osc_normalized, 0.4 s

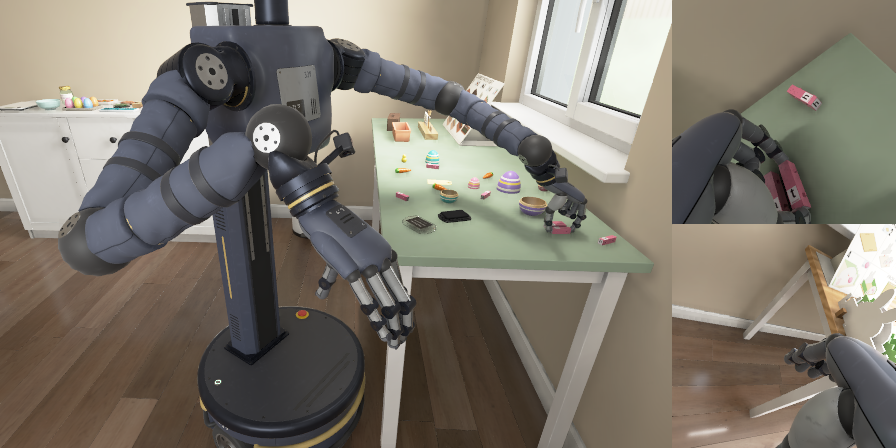R 509 -353 167, 0 0 -100, 100 0 0, 96, tips 15 -12 123, 21 106 124, 4 106 125, -13 107 122, -28 104 102. L 644 386 16, 0 0 -100, -81 -59 0, 28, tips 15 -17 124, 16 -75 125, 6 -45 63, -10 -42 56, -22 -42 51. Base. Camera 715 -689 472, -53 73 -44, 81 59 0

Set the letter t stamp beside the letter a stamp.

[0.000, 0.000, 0.000, 0.000, 0.000, 0.000, -1.00, 0.000, 0.000, 0.000, 0.000, 0.000, 0.000, 0.000, 0.000, 0.000, 0.000, 0.000, 0.000, 0.000, 0.000, 0.000, -0.013, 0.029, -0.011, 0.000, 0.000, 0.000, 0.74, 0.000, 0.000, 0.000, 0.000, 0.000, 0.000, 0.000, 0.000, 0.000, 0.000, 0.000, 0.000, 0.000, 0.000, 0.000, 0.000, 0.000, 0.000]
